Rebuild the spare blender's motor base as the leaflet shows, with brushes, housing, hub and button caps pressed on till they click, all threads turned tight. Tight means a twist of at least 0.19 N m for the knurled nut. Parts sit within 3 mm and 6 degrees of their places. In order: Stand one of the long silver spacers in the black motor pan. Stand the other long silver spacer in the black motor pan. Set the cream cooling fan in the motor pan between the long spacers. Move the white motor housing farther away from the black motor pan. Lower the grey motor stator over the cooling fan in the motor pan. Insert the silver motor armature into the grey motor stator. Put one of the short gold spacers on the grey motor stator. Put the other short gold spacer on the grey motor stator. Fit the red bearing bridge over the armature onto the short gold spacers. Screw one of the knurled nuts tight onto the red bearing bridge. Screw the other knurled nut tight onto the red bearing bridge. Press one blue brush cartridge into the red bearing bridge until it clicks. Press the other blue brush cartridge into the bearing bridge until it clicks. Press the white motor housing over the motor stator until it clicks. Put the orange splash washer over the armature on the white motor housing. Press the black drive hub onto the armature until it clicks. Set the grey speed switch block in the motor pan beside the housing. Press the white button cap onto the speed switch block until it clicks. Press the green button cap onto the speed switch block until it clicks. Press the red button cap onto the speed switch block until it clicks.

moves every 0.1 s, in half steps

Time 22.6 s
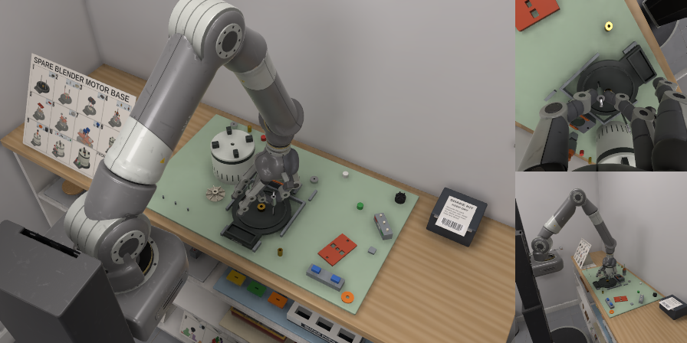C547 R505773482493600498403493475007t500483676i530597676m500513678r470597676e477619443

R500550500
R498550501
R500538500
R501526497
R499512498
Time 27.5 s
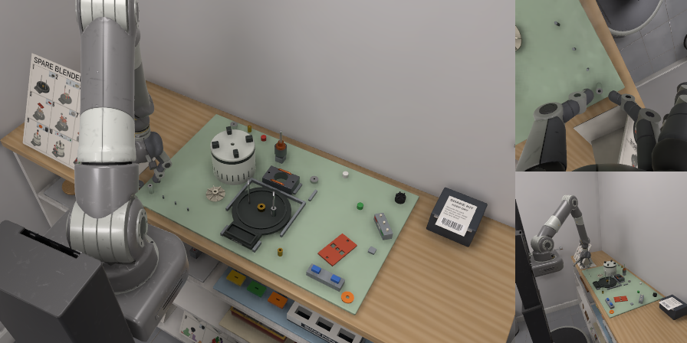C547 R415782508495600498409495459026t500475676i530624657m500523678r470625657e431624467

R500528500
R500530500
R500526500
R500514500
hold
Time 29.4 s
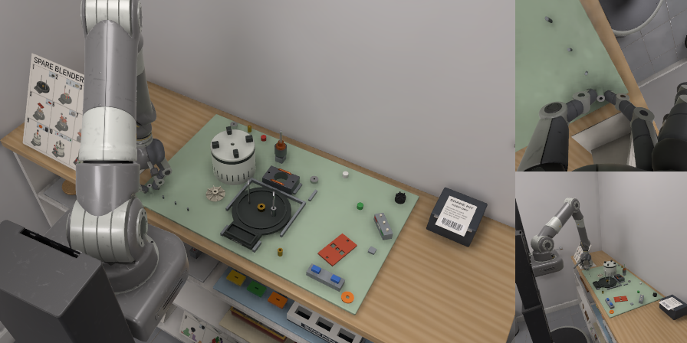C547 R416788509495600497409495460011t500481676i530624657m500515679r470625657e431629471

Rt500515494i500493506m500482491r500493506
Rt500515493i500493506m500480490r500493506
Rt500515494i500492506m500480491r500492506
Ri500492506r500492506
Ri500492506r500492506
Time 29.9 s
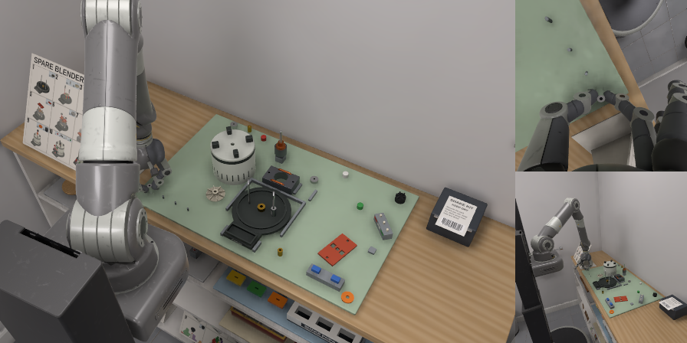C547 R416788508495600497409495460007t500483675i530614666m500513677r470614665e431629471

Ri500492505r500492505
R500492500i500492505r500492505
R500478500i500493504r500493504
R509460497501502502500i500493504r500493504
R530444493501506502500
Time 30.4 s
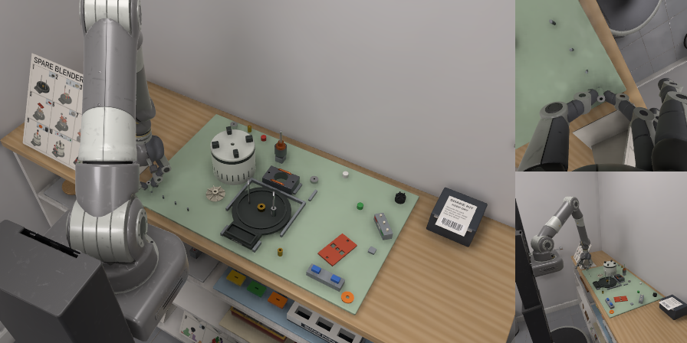C547 R416783508495600498409494460007t500483675i530603673m500513678r470603673e432625468

R559436487500510500500i500496502r500495502e533452452
R587434481498512501500e546452447
R606440476499514503500i500497501r500497501e560456444
R616446474499514503500r500496502
R620454473496514501500i500497501
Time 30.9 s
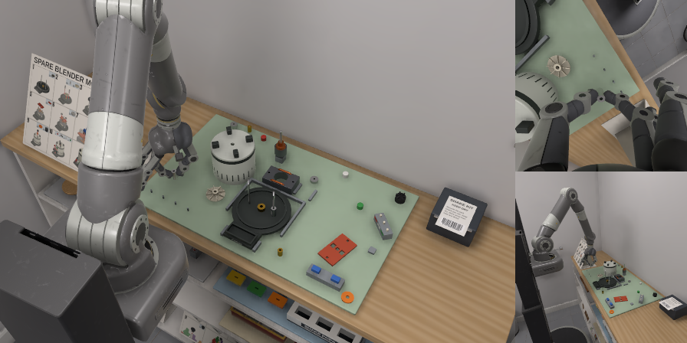C547 R440766503493600499405493471007t500483675i530597675m500513678r470597675e446612453

R621458475496514501500
R621464475498514501500
R624468472498516501500
R618474474499514503500
R605480478499512503500
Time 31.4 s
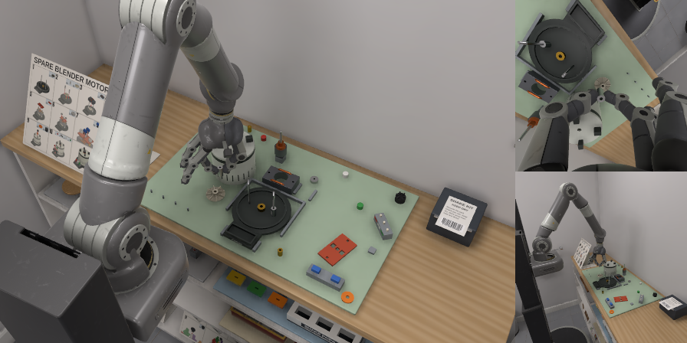C547 R470757496491600498402491483007t500483675i530596676m500513678r470594677e460608441

R585490482498512501500e526504488
R563500485499512498500
R540510492500508500500
R520514497500504500500
R506512500499502498500
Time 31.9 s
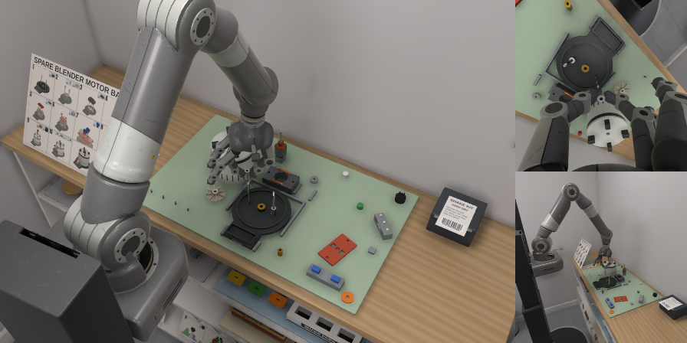C547 R489757493490599499401489492007t500483675i530596676m500513678r470594677e467610440

R500506500
hold
hold
hold
hold
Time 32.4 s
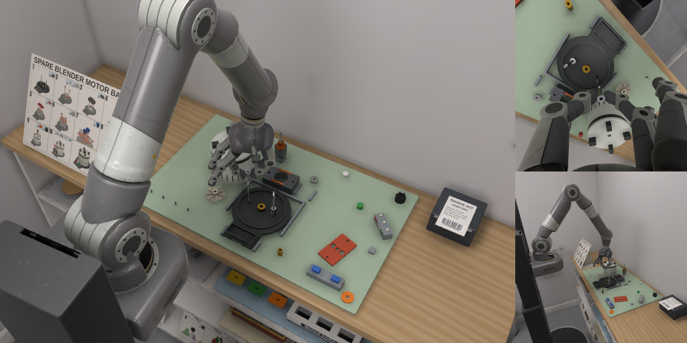C547 R489758493491600498401490493007t500483675i530596676m500513678r470594677e466611440

hold
hold
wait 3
R498502501
R498504501
R500506500
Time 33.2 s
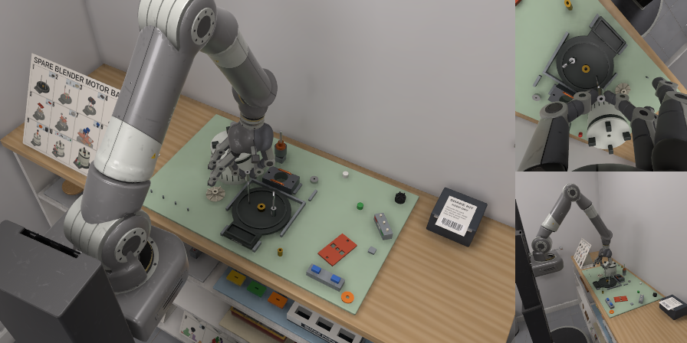C547 R488758493491600498401490493007t500483675i530596676m500513678r470594677e466611441

R500506500
R502506499
R500506500
R500504500
R500504500
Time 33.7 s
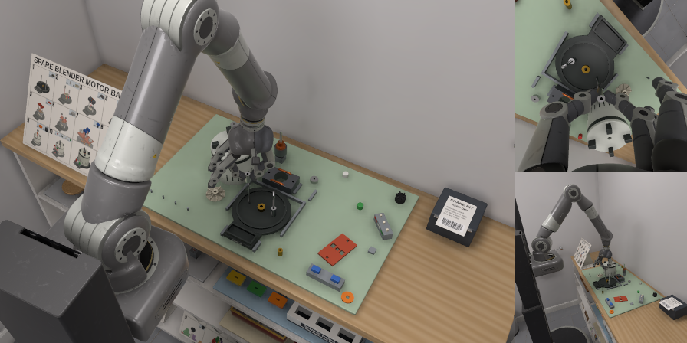C547 R488760493490600498401490493007t500483675i530596676m500513678r470594677e467612441

R500504500
hold
hold
hold
hold
hold
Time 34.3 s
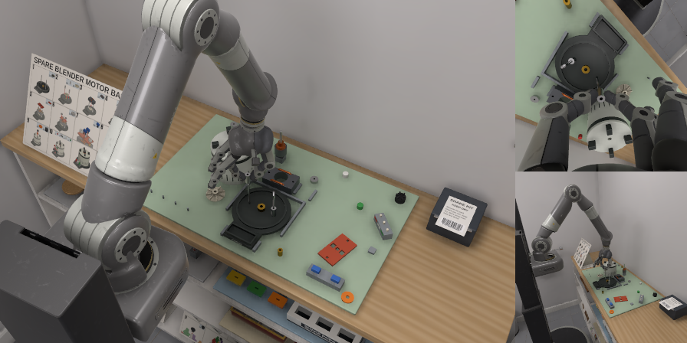C547 R488760493491600498401490493007t500483675i530596676m500513678r470594677e467612442

R500514500
R500528500
R500540500
R500548500
R499552498
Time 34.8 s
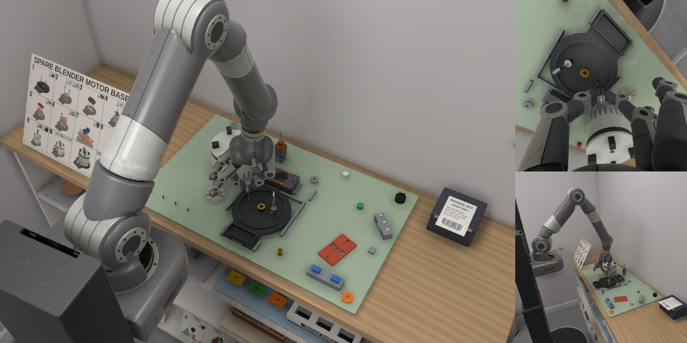C547 R488770493490600498401490493007t500483675i530596676m500513677r470594677e471617446

R500550500
R500550500
R500548500
R499540498
R499528498
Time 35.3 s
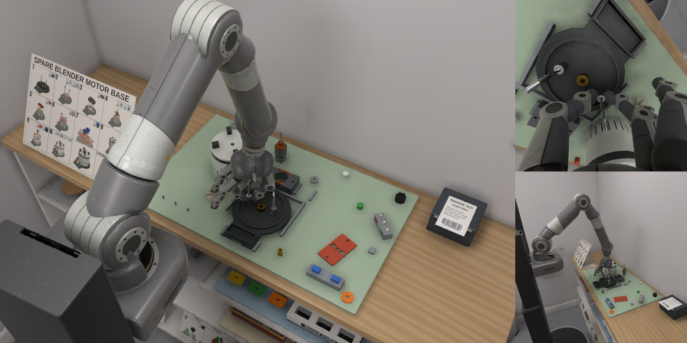C547 R488782493490600498401490493007t500483675i530596676m500513677r470594677e476625453

R500514500
hold
hold
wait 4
R500498500t500507498m500489496
Rt500499500m500499500
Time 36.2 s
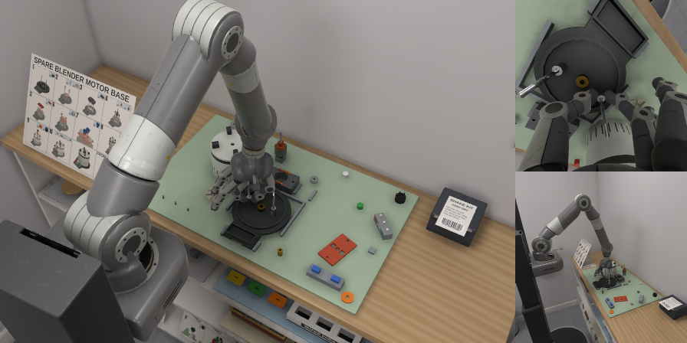C547 R488783493491600498401490493008t500483676i530596676m500513678r470594677e476626453

R500498500t500499500m500501500
R500496500t500498500m500503500
R500486500t500497499m500503499
R499476498t500495500i500508496m500506500r500509496
R499474498t500496500i500517491m500505500r500517491
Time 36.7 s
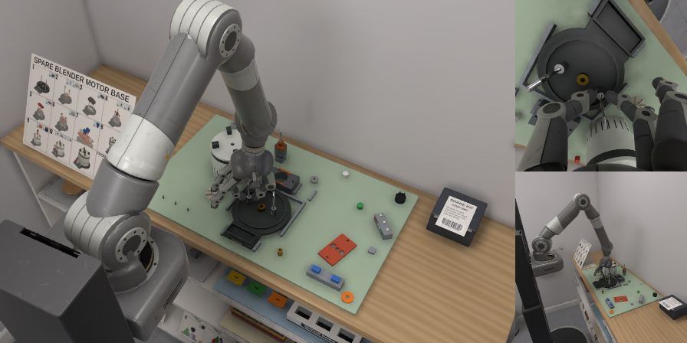C547 R488781493491600498401490493016t500479676i530597675m500518678r470596676e475624452

R500478500i500517490r500517490
R500488500i500516489r500515490
Ri500513490r500513490
Ri500510492r500512491
Ri500506495
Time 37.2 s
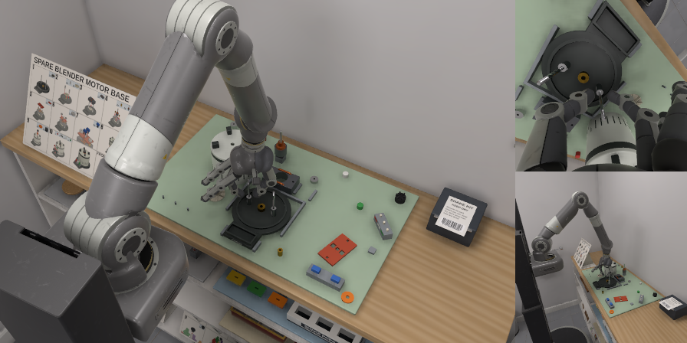C547 R488778492491600498401490493022t500476676i530620661m500521678r470618662e475622450

Ri500503497m500501500
Rt500490504m500510504
Rt500468507m500532506r500501499
Rt500444503i500501499m500551503
Rt500445498m500552497
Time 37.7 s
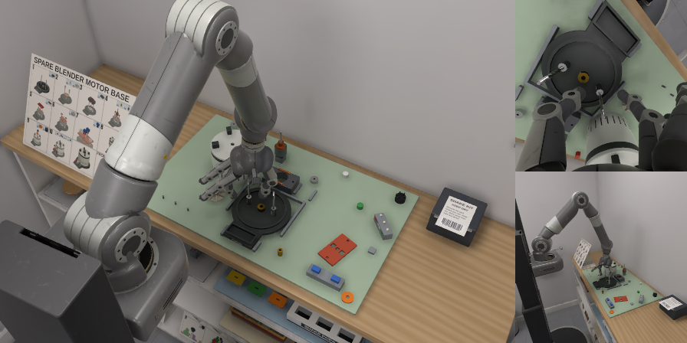C547 R488778493491600498401490493077t500450683i530624657m500551684r470624657e475622450

Rt500457493m500540494
Rt500477494
Rt500489496
hold
R500498500t500502499m500497500
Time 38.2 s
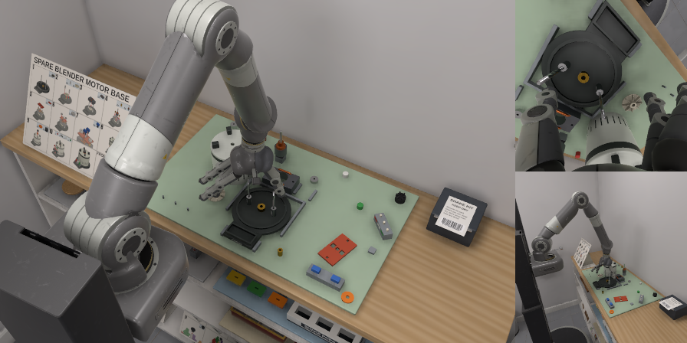C547 R488778493491600498401490493152t500409677i530624657m500590678r470625657e475622450

R500490500t500510499m500489499
R498480501500502500500t500511499m500489499e485486495
R494462502500504500500t500510499m500490499
R488446507499504498500t500508500m500489500
R477438513501506497500t500507500m500488500
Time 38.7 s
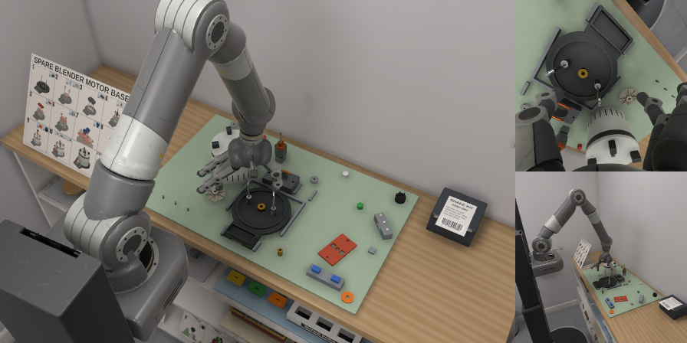C547 R488771493491600499401491495132t500421676i530624657m500576678r470625657e470617447

R463440516500508496500t500506500m500488500
R456454520499510496500t500507500m500488500
R450472525499512496500t500507499m500488500
R448494526500512496500t500508499m500488500
R448514526500510496500t500508499m500488500
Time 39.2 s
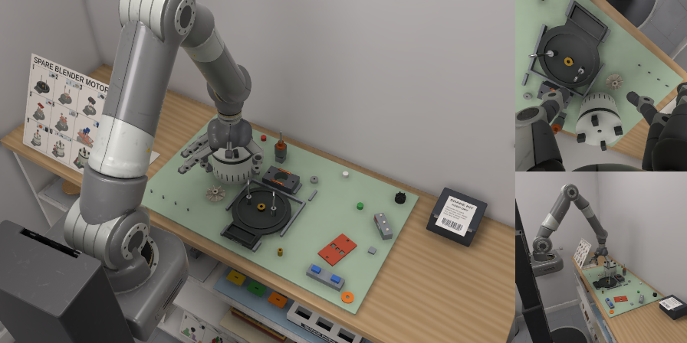C547 R475759499495600500400495505100t500432676i530624657m500555678r470625657e457610445

R451538524499510496500t500509500m500488495
R455556523500510496500t500509500m500488490
R464572518500508496500t500510500m500487483
R474578512501506497500t500510500m500488487
R483570506501504497500t500510499m500489492
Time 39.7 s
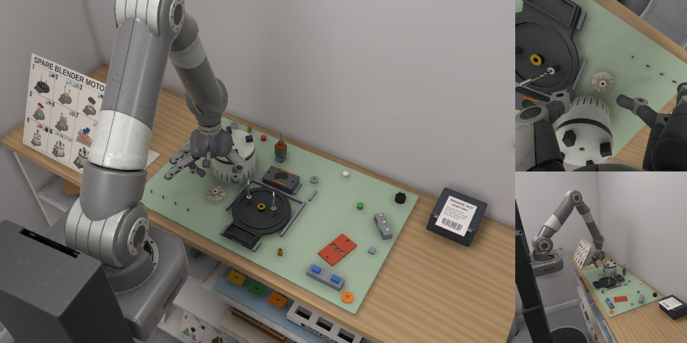C547 R465773504499600500401499513070t500443676i530624657m500536664r470625657e452619459

R492558503t500512493m500490498
R496544501502502499500t500512488m500494500
R498534501t500513484m500496500
R500524500t500512488
R500516500500500500500t500509493
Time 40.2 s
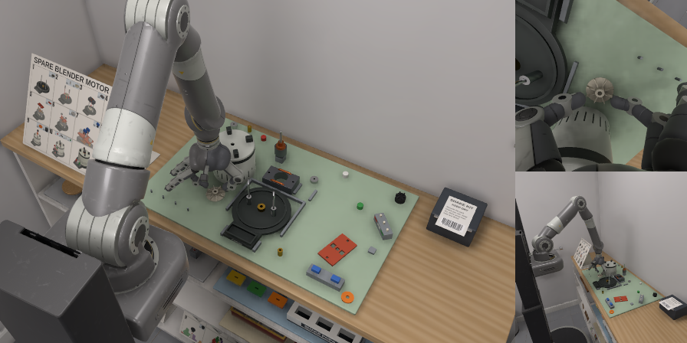C547 R463787505500600500401500515040t500463662i530624657m500525660r470625657e453627467

R500508500t500507498
Rt500505500
Rt500493503m500498499
Rt500503501m500499500
Rt500503500m500501500
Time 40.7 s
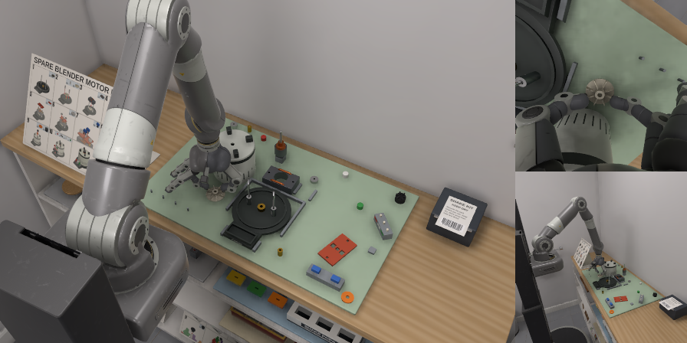C547 R463788505500600500401500515033t500468659i530624657m500524660r470625657e453628467

Rm500501500
Rt500503499
hold
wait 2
R500504500
R501508502e492506507
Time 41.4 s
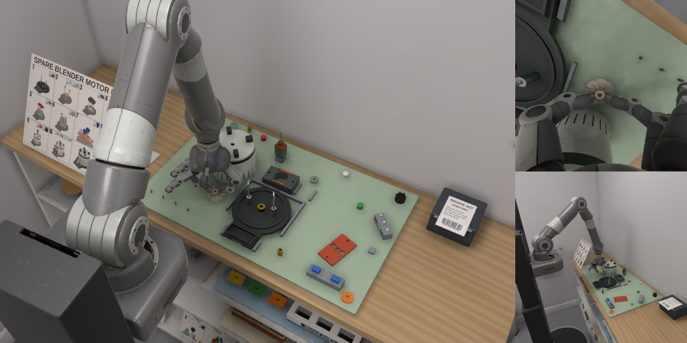C547 R463789505500600500401500515029t500473658i530624657m500525660r470625657e453628468

R501508502e492506507
R500506500e500506504
R501506497
R502508499
R500508500
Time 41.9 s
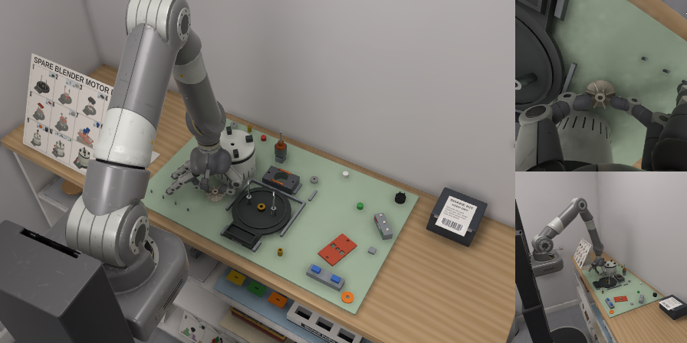C547 R463791505500600500401500515029t500473658i530624657m500525660r470625657e452630469

R498506501
hold
hold
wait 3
Rt500504500m500495500
hold
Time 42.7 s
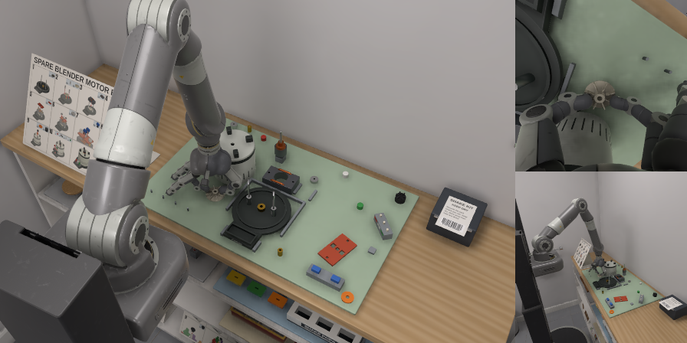C547 R463792505500600500401500515027t500473658i530624657m500524660r470625657e452631470

Rt500504500m500495500
Rt500504500m500495500
Rm500495500
Rt500503500m500495500
Rt500504500m500495500
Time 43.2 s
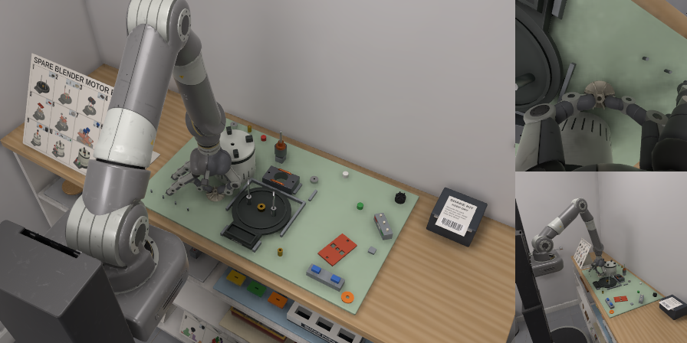C547 R463792505500600500401500515014t500479658i530624657m500516660r470625657e452631470

Rt500504500m500495500
Rt500504500m500495500
Rt500500499m500499500
Rt500501498i500498502m500497498r500498502
Rt500503497i500495504m500494496r500493506
Ri500493506
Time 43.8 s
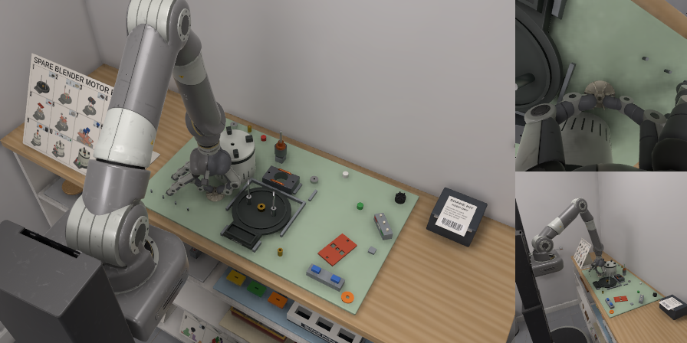C547 R463792505500600500401500515009t500480658i530623658m500513660r470623659e452631470

Rt500504498i500492506m500494497r500493506
Ri500492506r500492506
Ri500492506r500492506
Ri500492505r500492506
R502496499i500492505r500492505
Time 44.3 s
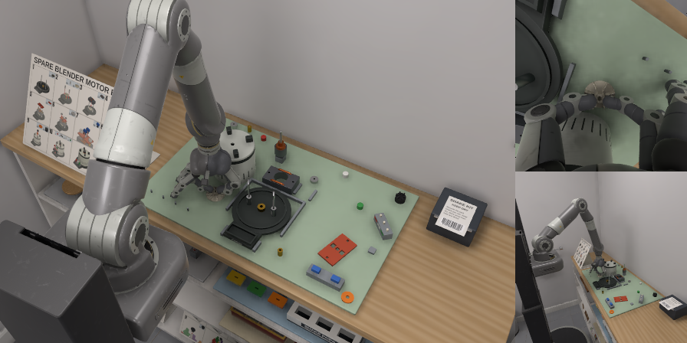C547 R463792505500600500401500515009t500480658i530611667m500513660r470611668e452631470

R502490499i500492505r500495503
R502472499i500492505
R505446496500498500500i500492504r500496502
R516420492500494500500i500491504
R530398483500492500500r500495502
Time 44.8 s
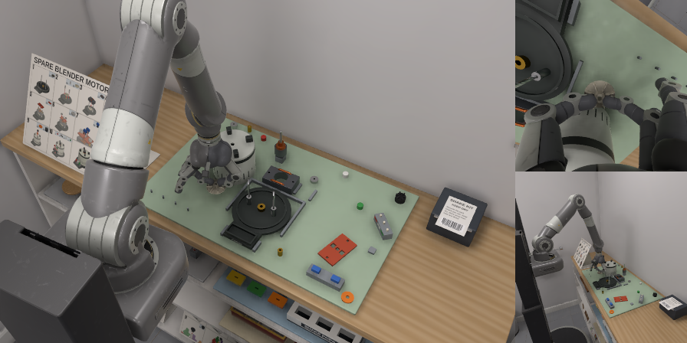C547 R464783505500600500401500514009t500480658i530600674m500513660r470604672e452622462

R545388477498492501500i500496502r500496502
R557388469498490501500r500496502
R568400464498488501500r500495502
R575418460498488501500e509462431
R575450462498490501500
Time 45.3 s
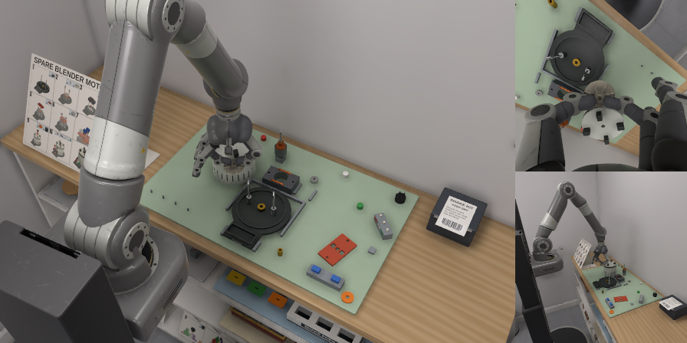C547 R481752496500600501400500503009t500480658i530594676m500513660r470596676e454606440

R568486464498490501500
R557528470498490501500
R547568476500492500500
R534596483499494498500
R520608491499494498500
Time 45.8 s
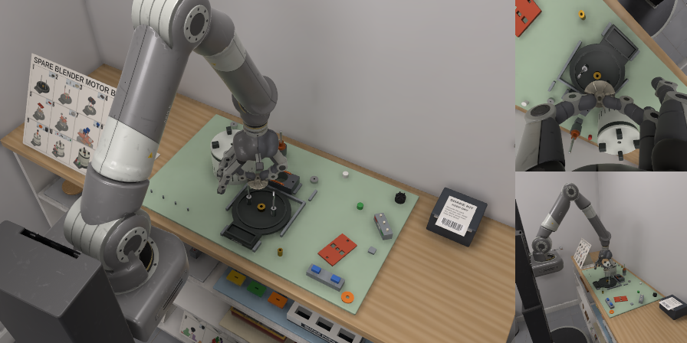C547 R495763488499600500400499495009t500480658i530594676m500513660r470595676e466612442

R509600495
R503578497
R501552497
R500530500
R498516501
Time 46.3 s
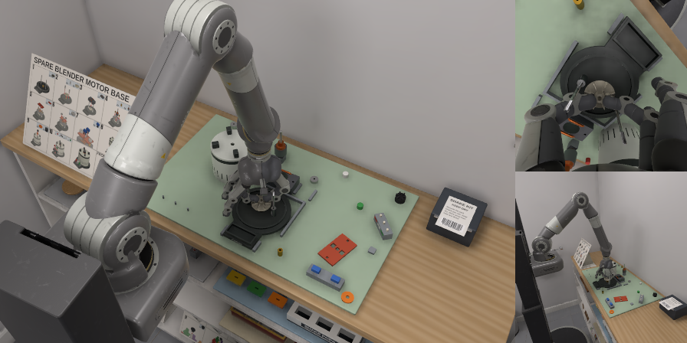C547 R496782487500600500400500493009t500480658i530594676m500513660r470595676e474623452

hold
R500502500
hold
hold
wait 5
R500502500
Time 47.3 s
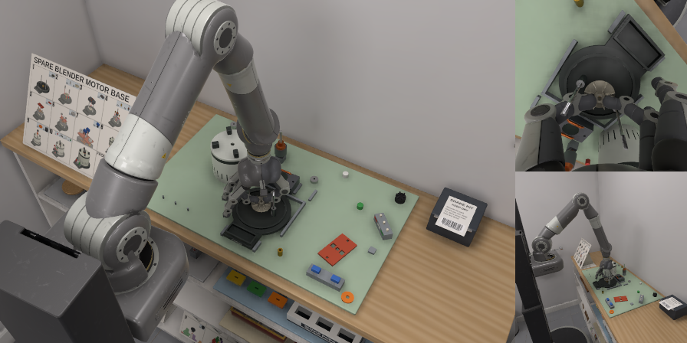C547 R496783488500600500400500493009t500480658i530594676m500513660r470595676e474624452

R500504500
R501506502
R501506502
R500506500
R499508498
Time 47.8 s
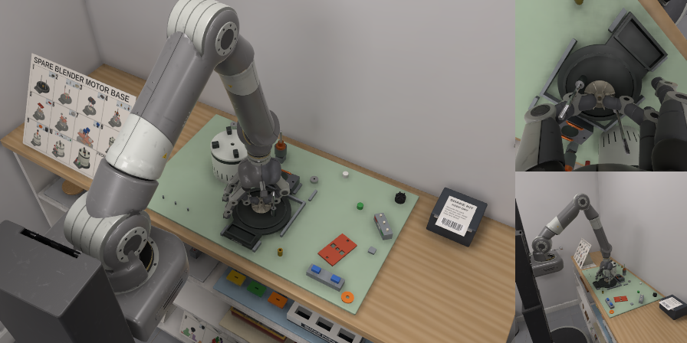C547 R496784488500600500400500493009t500480658i530594676m500513660r470595676e475625453

R500508500
R500504500
hold
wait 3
R500500500t500502499m500496498
R500498500t500500501m500499500
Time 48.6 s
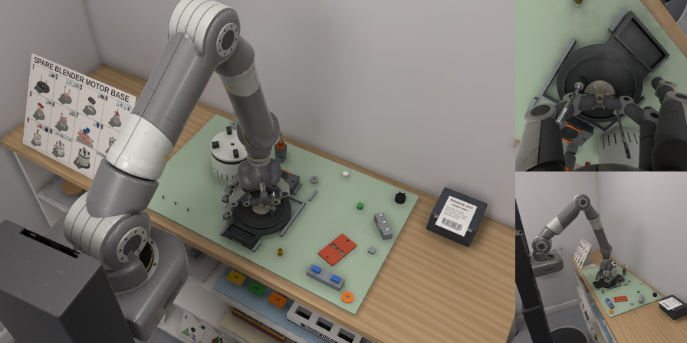C547 R496785488500600500400500493009t500480658i530594676m500513660r470595676e475626453

Rt500498500m500502500
R500494500t500497500m500503500
R500480500t500495499i500504498m500507500r500504498
R500462500t500494500i500515492m500510500r500515492e482474485
R500442500t500496500i500517491m500508500r500520488
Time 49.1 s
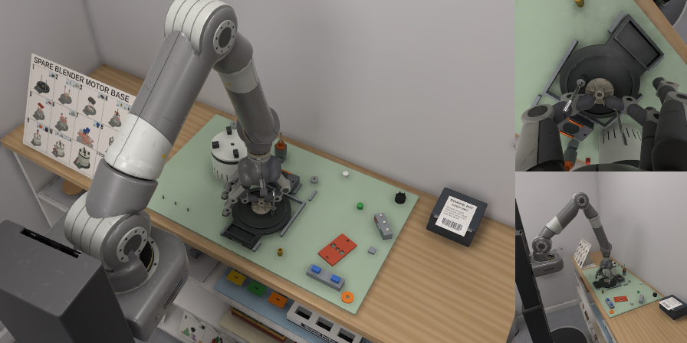C547 R496781488500600500400500493020t500476658i530599674m500519660r470600674e473622451

R500426500t500498500i500520488r500519488
R499420498i500516489r500514490
R499424498i500512491r500510492
R500442500i500507494r500506495
R501462502
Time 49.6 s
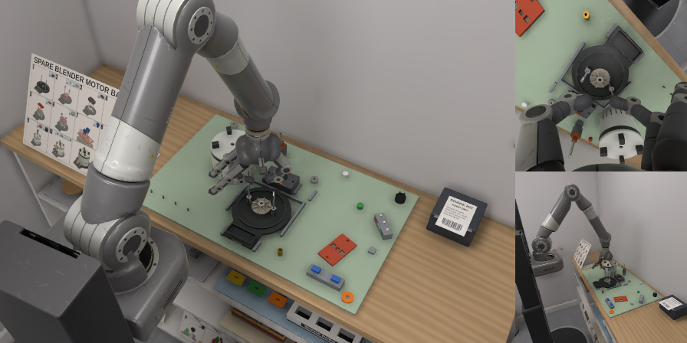C547 R496761487500600500400500493026t500474658i530624658m500524660r470623659e465610440

R503482501
Ri500503497r500501499
R500502500
hold
hold
